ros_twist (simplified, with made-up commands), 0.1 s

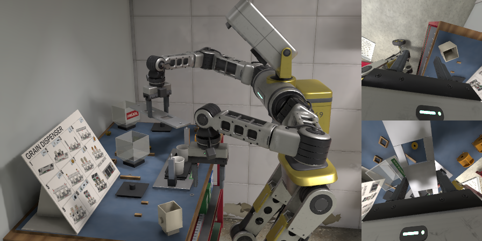R 480 -262 981, 0 0 -100, -82 -57 0, 72. L 344 369 977, 0 0 -100, 96 -27 0, 66. Base. Camera 484 1582 1628, -5 -94 -35, -100 6 -3

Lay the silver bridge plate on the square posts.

right_twist: {linear: {x: -0.049, y: 0.103, z: -0.007}, angular: {x: 0.00, y: 0.00, z: -0.54}}
right_gripper: {position: 0.062}
left_twist: {linear: {x: 0.000, y: 0.000, z: 0.000}, angular: {x: 0.00, y: 0.00, z: 0.00}}
left_gripper: {position: 0.066}
cmd_vel: {linear: {x: 0.000, y: 0.000}, angular: {z: 0.00}}
